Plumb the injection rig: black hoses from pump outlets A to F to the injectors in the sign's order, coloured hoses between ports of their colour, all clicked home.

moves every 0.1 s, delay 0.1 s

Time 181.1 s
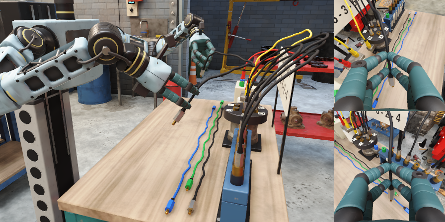C520 R516543399577556529535501406000t519496630i519508632m481512631r481495631e403543383 L540542511515561422401508487000t518502632i519489633m481493633r481511633e485546601

R514485491504514487500 L501492463487490495500
R514488491503514486500 L502494463487490494500
R514492491502514486500 L503495462488490494500
R514495492502514487500 L504497463489489494500
R514498492501514487500 L505499462489489494500
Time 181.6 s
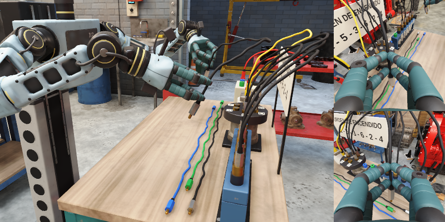C520 R523538395591539513514501401000t519496630i519508632m481512631r481495631e402545384 L542539495531545416405511471000t518502632i519489633m481493633r481511633e486552596

R515500492501514487500 L506501463490489493500
R515502493500514487500 L507502463490489493500
R515504493500514488500 L508504463491488493500
R515506493499514488500 L510506463491488492500
R515508492499514488500 L511507464491487492500
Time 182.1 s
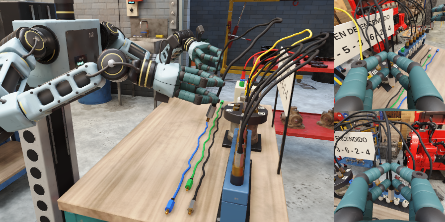C520 R530538391598521494494502400000t519496630i519508632m481512631r481495631e405553387 L546539478548529417412514454000t518502632i519489633m481493633r481510633e487559584

R515510493499515488500 L513510465492487492500e493523459
R516511493498515489500 L514512467493487492500
R516512494498515489500 L515513470493487492500
R515512495497514490500 L515514474494487492500
R513511496497513491500 L513514479495488492500
